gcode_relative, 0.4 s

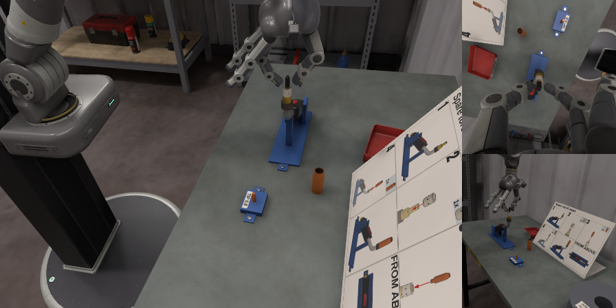R 664 27 239, 0 0 -100, -99 -11 0, 19, tips 0 -22 176, 30 119 162, 0 20 178, -30 124 157. Camera 708 -630 629, -21 71 -68, 98 19 -9

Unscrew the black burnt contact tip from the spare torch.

G91 G1 X-0.3 Y-0.3 Z0.0 A-0.2 B0.0 C0.2 S15.5
M100 (thumb) 0.0 3.4 0.4
M100 (middle) 0.0 -2.8 0.3
